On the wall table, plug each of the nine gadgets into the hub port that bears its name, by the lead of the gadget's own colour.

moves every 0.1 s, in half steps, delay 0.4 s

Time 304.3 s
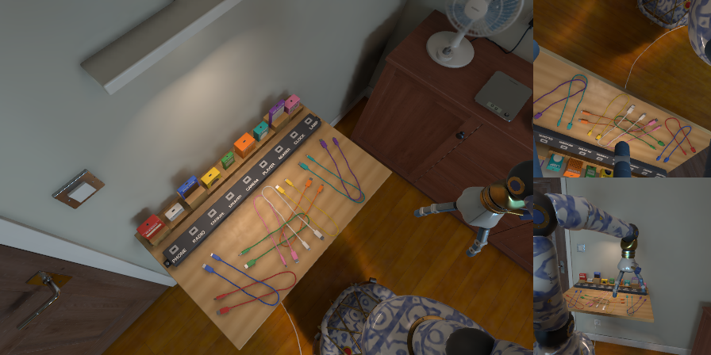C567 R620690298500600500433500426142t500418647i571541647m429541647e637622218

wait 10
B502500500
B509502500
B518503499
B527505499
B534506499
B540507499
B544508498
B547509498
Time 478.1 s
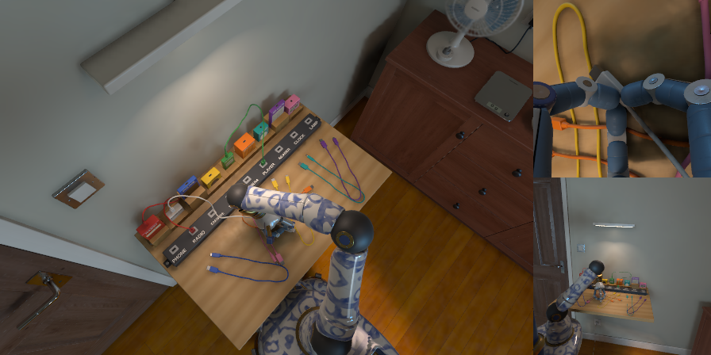C567 R521765311555582484421557523007t500489631i510502631m487501632e554682288

R497504500t500502500i496501499m505503499
Ri495501498m506502498
Rt500503499i494500497m507502497
Rt500503499i493500497m508501497
Rt500504498i492499496m508501496
Rt500504498i491499495m509500495
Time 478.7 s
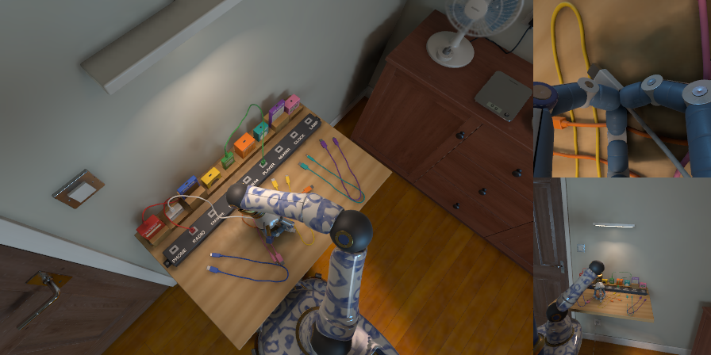C567 R521765311555582484421557523003t500490631i509501631m489500631e554682289

R497502500t500505498m510500495
R497498500i490498494m511500494
R497492500t500505497i489497493m512499493
R499486499t500506497i488496492m513498493
R499474499t500506496i487495491m514498492
R500466500t500506496i487494490m514498491
R500460500t500507495i488493490m514496491
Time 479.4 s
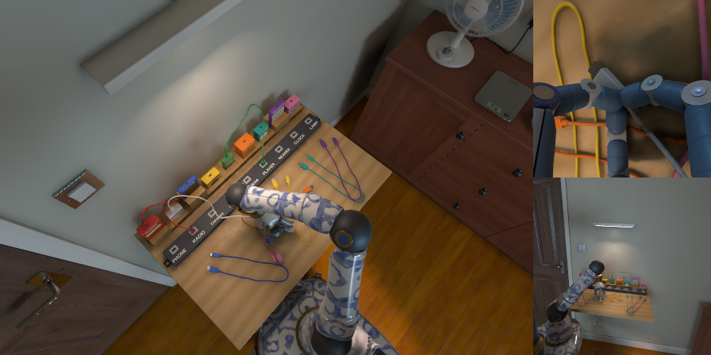C567 R521765311555582484421557523002t500493630i508502632m489501631e553682289

R501458501t500508495i488493490m514495490
R500472500t500499502i500499502m502502502
Rt500502502i498498502m504501502
Rt500501502i500499501m503501501
Rt500508494i488493490m513495490
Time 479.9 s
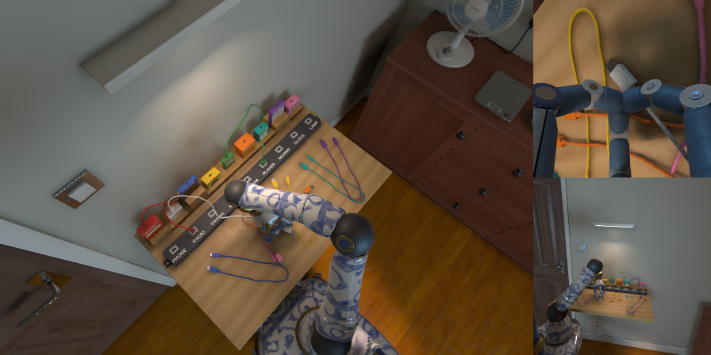C567 R520756311555582484421557523000t500494630i505504631m492501631e553678284

Rt500508494i489493490m512495490
R496504502t500501497i496497494m505499494
R492506503t500487501i509505499m492507499
R489510503t500479502i518510500m484512500
R490514502t500479503i518510501m484511501e497512514
R493516502t500488501
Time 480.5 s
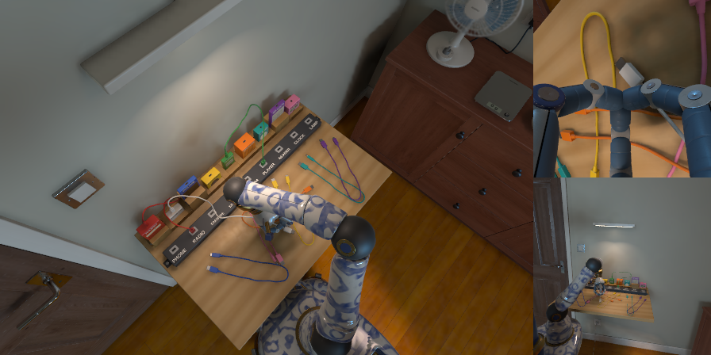C567 R520754311555582484421558523000t500494632i505504633m493502633e553678284

R497512500
R499506499t500499499i502501500
Rt500500499
hold
hold
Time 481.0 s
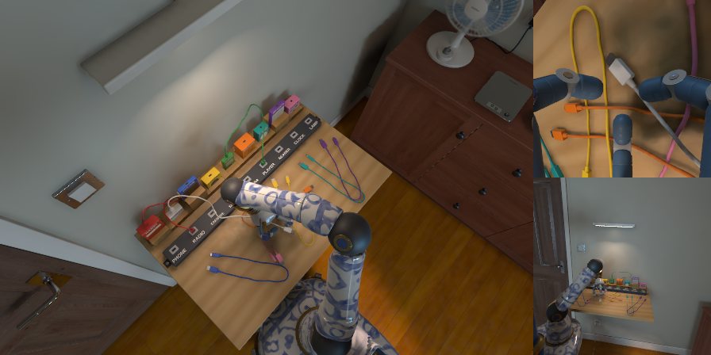C567 R518757312555582484421558523038t500472634i523514633m477514633e552680287

R514506494501512501500t500504500i498498500m502498500
R525512488501522501500t500506500i496497500m504497500
R522516491500516500500
R508516497t500504500i495498500m504498500
R500516500t500503500i495498500m504498500
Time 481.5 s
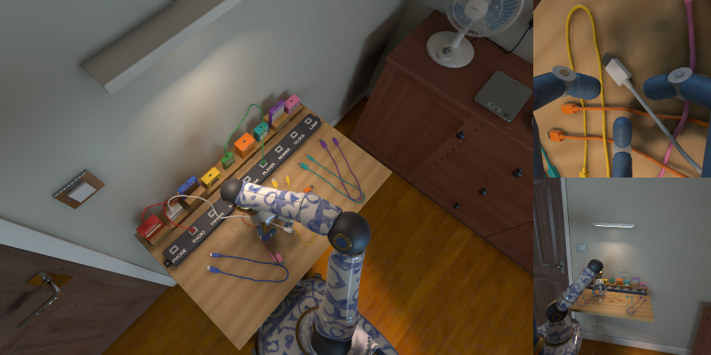C567 R519758311555582483422557525039t500473633i524514633m476514633e553680287

R500516500i495498500m504498500
R499516501t500503500i496497500m504497500
R499514501t500503500i496497500m504497500
R497510500t500504500i496497500m505498500
R497508500t500504499i495498500m505499500
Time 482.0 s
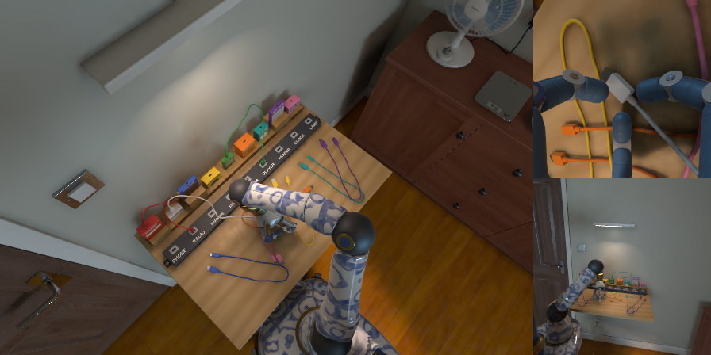C567 R522762310553582479424557531026t500479633i518511633m481511633e554680287

R499508501t500504499i495499500m505500500
R499508501t500504499i495499500m505500500
R497508500t500504500i495500500m505501500
R497508500t500504501i495500501m505501501
Rt500504501i495501501m505501501
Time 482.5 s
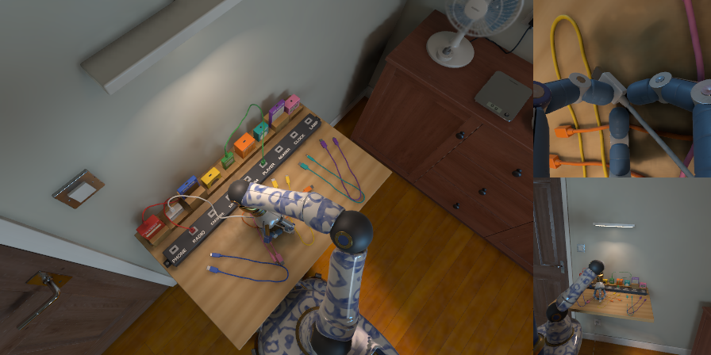C567 R521765311553582479424557531013t500485632i513504632m486505632e554681288

R499508501t500499500i499503500m505501501
Rt500504497i493499496m506500497
R500508500
R501498499t500505498m506501497
R501488499i493500497m506501497e506498497
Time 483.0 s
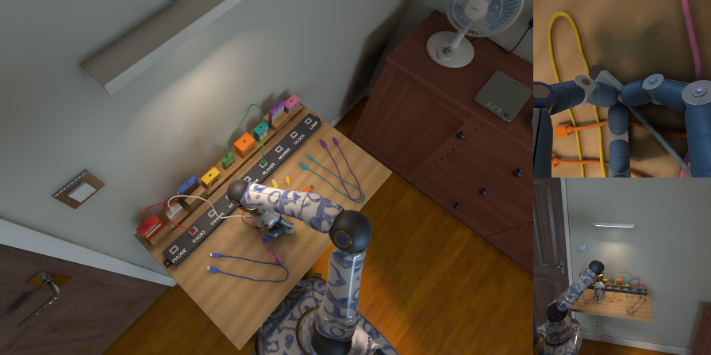C567 R520765311553582479424557531007t500487633i510502634m489502633e553682289

R500472500t500503499i493499496m506500496e507494493
R500462500t500503499m507499496
R500456500i492497495m508498495
R500458500t500503498i491496494m509498494
R500472500t500504498i490496493m510497494
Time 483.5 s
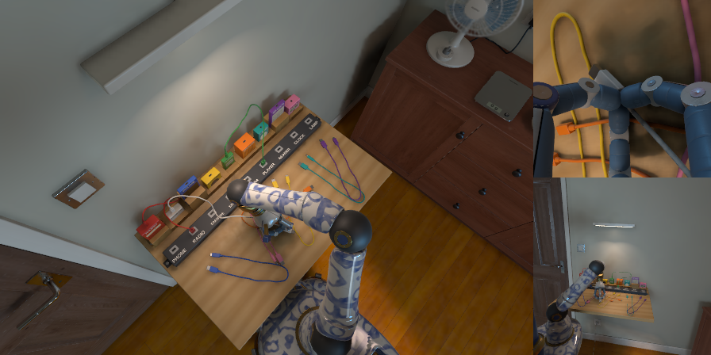C567 R520762311553582479424557531002t500491631i508503632m491503632e554681288

R500490500i489495493m511497493
Rt500505497i489495492m511496492
Rt500505497i488494491m512496492
R500496500501502501500t500506496i487494490m513495491
R487478502507500513500i486494489m514495490
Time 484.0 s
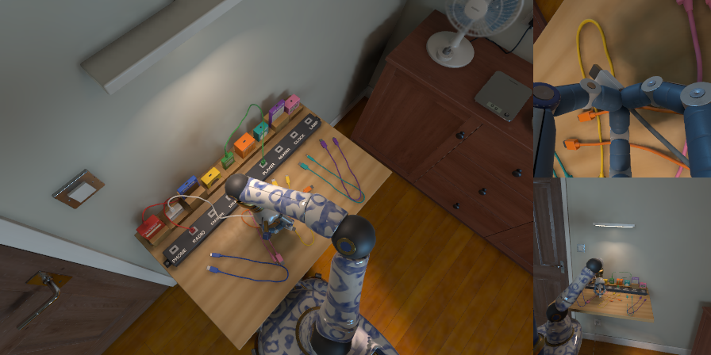C567 R520754311553582479424557531001t500492630i508503633m491503632e554678285

R470458502516500527500t500507495m514494489
R448450503531502549500t500508495i485493488m515494488e538450423
R429452507544504567500i484492487m516494488e556442393
R421460507550506578500e564448381
R417468509549508582500t500509494i483491486m517493487e574470396
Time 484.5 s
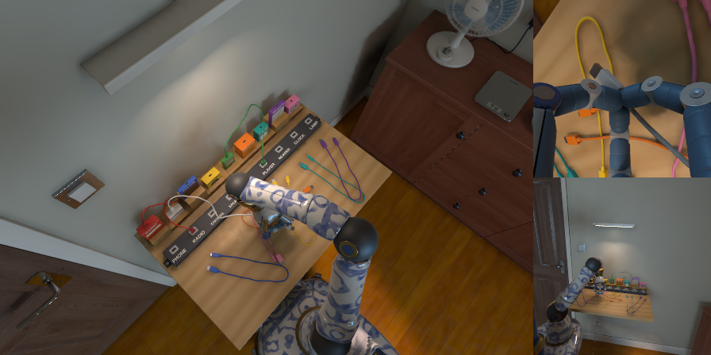C567 R517750311545588484419548534001t500492631i508503633m491503633e555675280

R411474512546512582500t500510493i482491485m517492485e580492425
R404476514543514582500i481491484m518492485e567504448
R396482514536516578500t500511492i481490483m519492483e526496458
R391488515527516570500i480490482m520491483e469480460
R393500517517514555500t500512491i479489481m520491482
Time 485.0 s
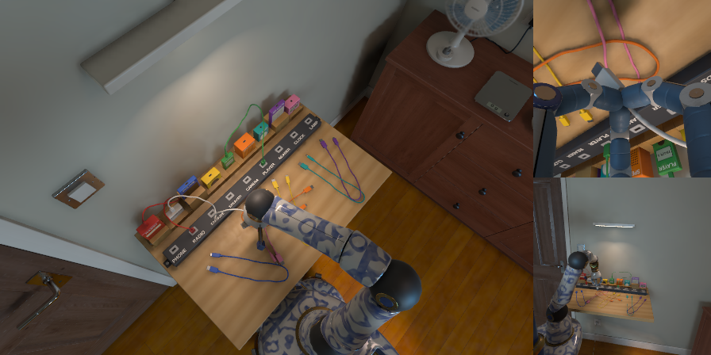C567 R495741315482596524415473544000t500493631i508503633m491502633e571665255

R404512516509512539500m521491481
R430518516505508524500t500513490i478489479m521490480
R455520512505504513500
R480512509t500514489i477488478m523490478
hold
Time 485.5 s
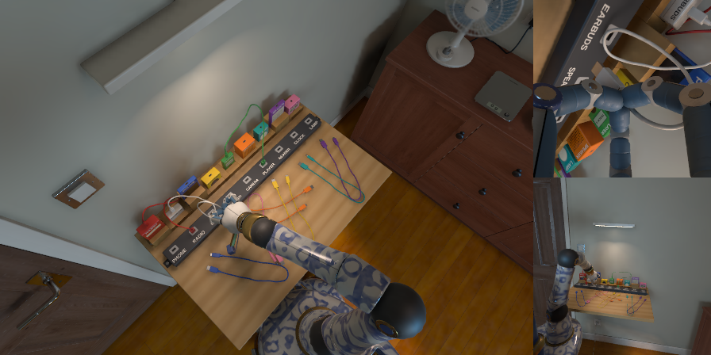C567 R469738320445569547446427543000t500493631i508503633m491502633e566661247

Rt500515488i476487476m524489477
Rt500513490i478489480m521490481
R499504499500498500500
R493514496500494492500
R489524495501492484500m521490480
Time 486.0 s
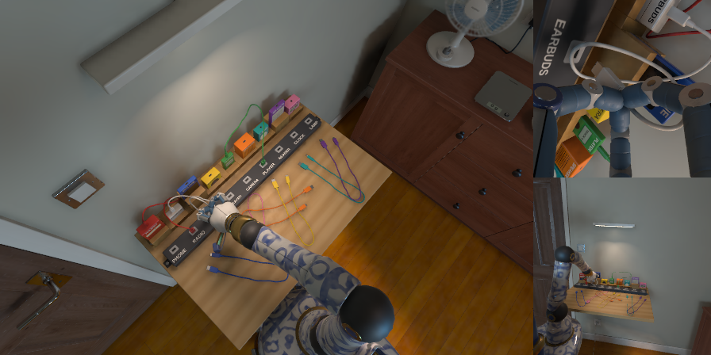C567 R461741322440563550453422542000t500493631i508503633m491503633e551659245

R490528496
R499524499501498496500
R502516504
R500508508
R503502506
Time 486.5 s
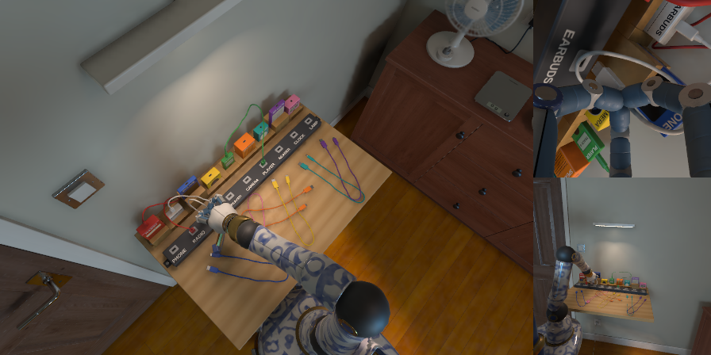C567 R459745321443567548446425539000t500493631i507503634m491503634e548660248

R510500501
R517498500t500515488i476487476m523489477
R518498498t500516486i474486473m525488474
R518498498t500516487i475486474
R514500497t500513490i478488480m521490480
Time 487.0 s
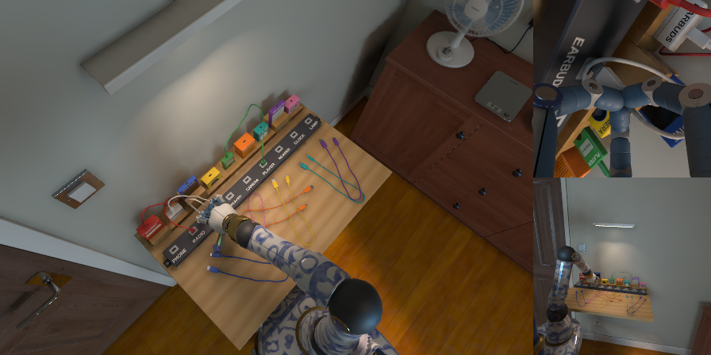C567 R460748322443567548446425539000t500493631i507503634m491503634e546660249

R503500497
R490502496
R484502499
R487500502
R494504506t500515488i476487476m524489477
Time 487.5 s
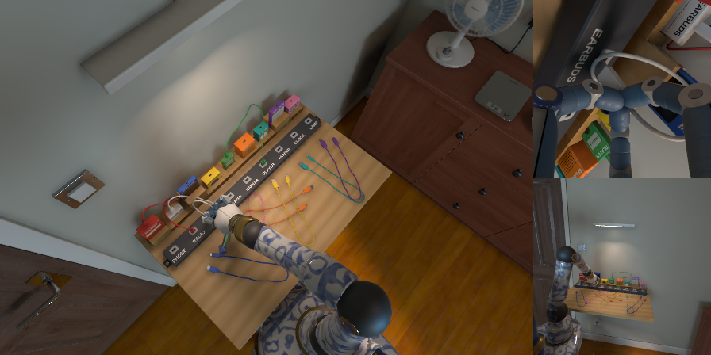C567 R464747322443567548446426539000t500493632i507503634m491502634e550660247

R497506506t500516487i475486474m525488475
R499506504
R500508503t500517485i473485470m527487471
R500510500t500518484i472484469m527486470
R501512499
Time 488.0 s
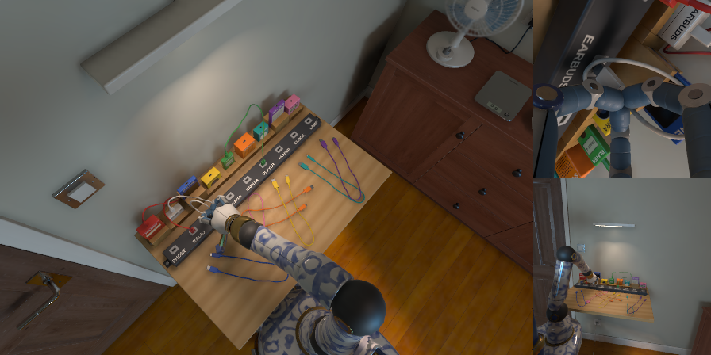C567 R461748322443567548446426539000t500494632i507504634m491503634e547660248

hold
hold
hold
R500514500
R497520500
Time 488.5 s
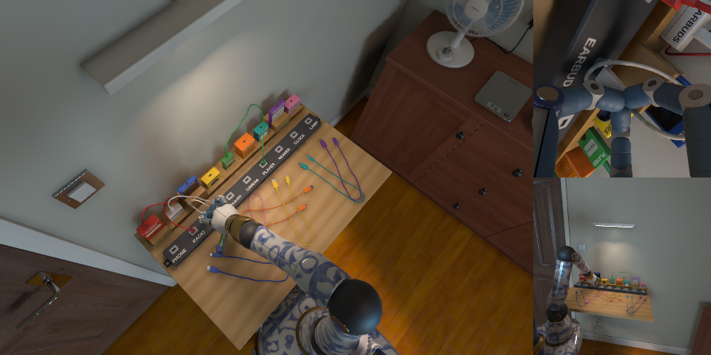C567 R461749322443566548446425539000t500494631i507504634m491503634e546660248

R497524500m528485470
R500520500
R500520500
hold
hold
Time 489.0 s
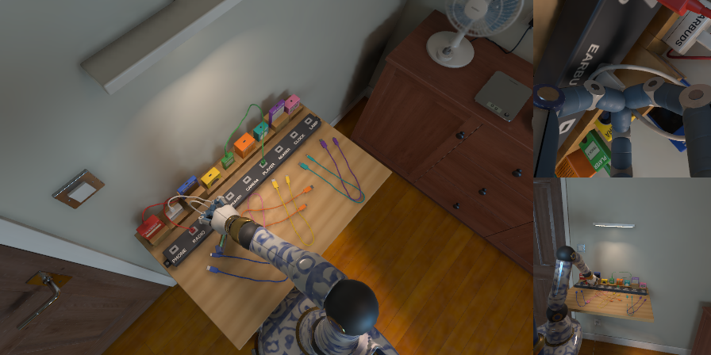C567 R460751322443566548446425539000t500495631i507505634m491504634e544660248

R500508500
R499498499
R499496499
hold
Rm528485469
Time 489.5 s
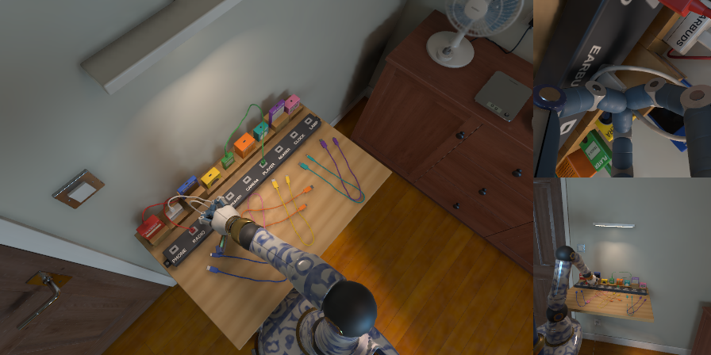C567 R461751322442566549446425538000t500496631i507506634m491505634e543660248

Rt500518484
R497502500
R499508501
R497516503
R499524501
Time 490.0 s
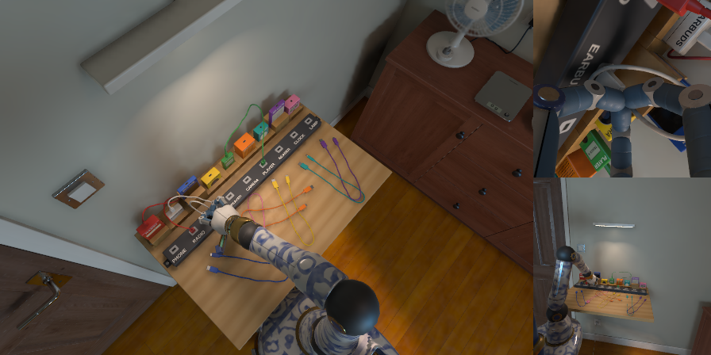C567 R461750322443567548446426539000t500495632i507505634m492504634e545660248

R499530501
R499530504
R499528507
R497526509
R496524507t500514487
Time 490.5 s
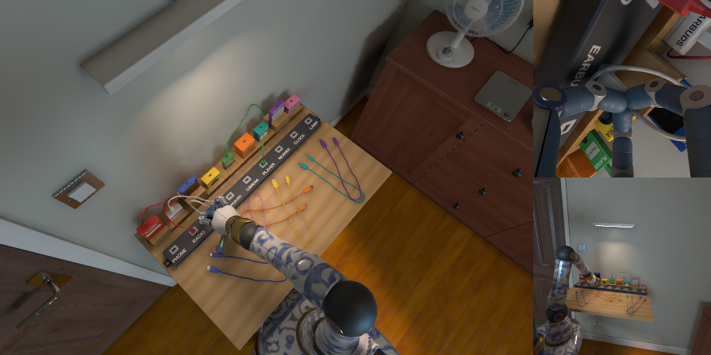C567 R461751322442565549447424538000t500497631i507507634m491506634e543660248

R496524504
R496524502
R499524499
R500524497
R500524500
R499524504
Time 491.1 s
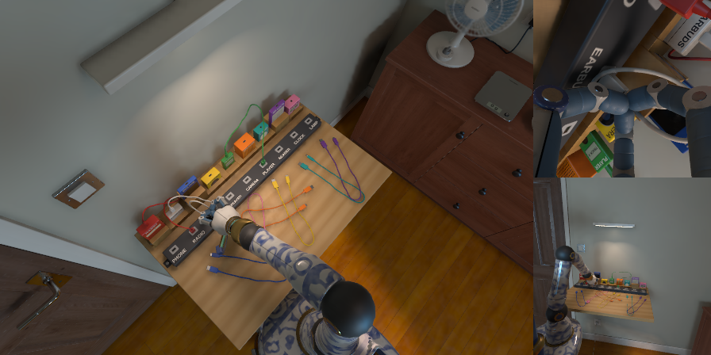C567 R461751322442565549447424538000t500498630i507508633m491507634e542660248

hold
hold
hold
hold
hold
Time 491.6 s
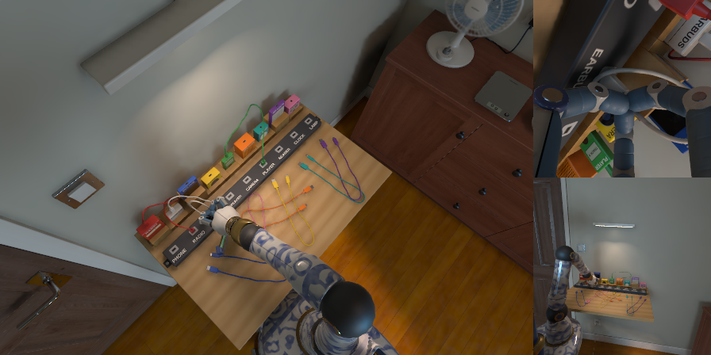C567 R461752322442565549447424538000t500498630i507508633m491507634e542660248

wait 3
R499516501
R499510501
R500504500
R499498499t500515486
R499498499
hold
hold
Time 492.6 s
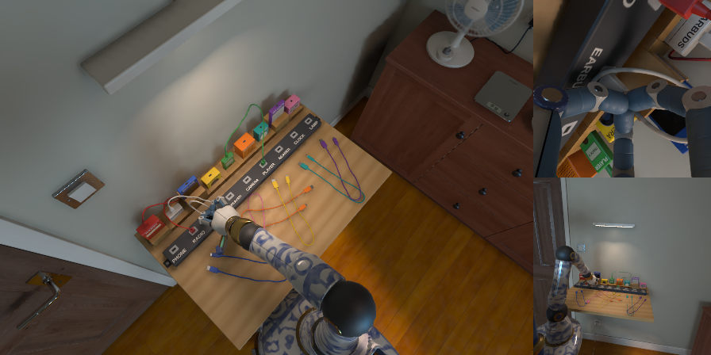C567 R461751322443566549446425539000t500497630i507508633m491506634e543660248

hold
Rt500516485i473482470
R499504499t500508491i481487479m520489478
Rt500491499i501498493m501500492
R501504499t500479501i516507498m486508497
R510494493t500479504i519510500m484511499
R517482485t500483504i519511503m483511502
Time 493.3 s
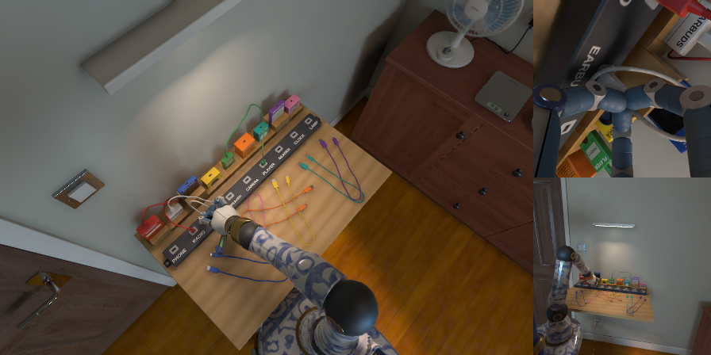C567 R461751322443566548446425539000t500496631i507506634m491505635e544660248

R522476483t500493501i509505501m492505501
R524474481499498501500i502501501m498501501
R526472478i499499500
R528468477e566504489
R529468475500500500500e569506491
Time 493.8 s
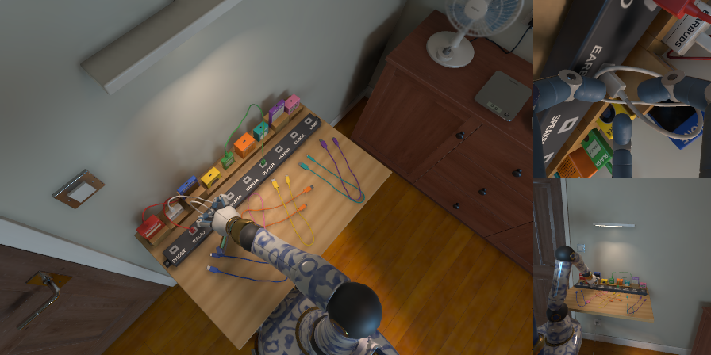C567 R463749320443567548446426539039t500473634i524514633m476514632e548659245

R533464474e579512493
R543452461e604522489
R555442451e626538487
R560440449e623546487
R550450456
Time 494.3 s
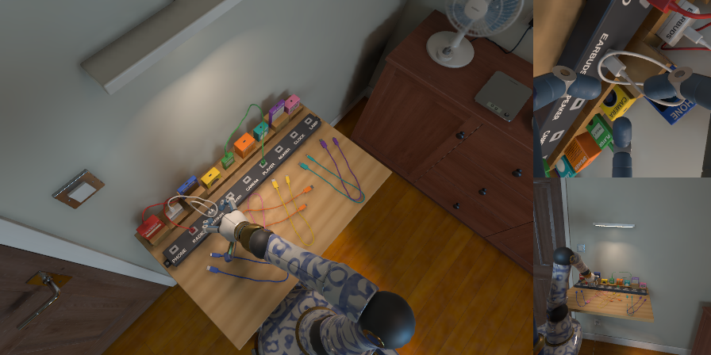C567 R470741314443567548446426539040t500472633i525514633m476514633e566660242

R537466467
R525478477
R511490488
R501496496
hold
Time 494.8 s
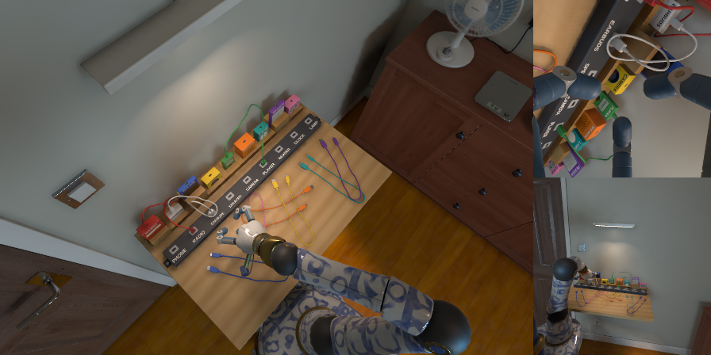C567 R483728302443566548446425539040t500472633i525514633m476514633e593671239

hold
B500499500
B499494500
B496485500
B494474500
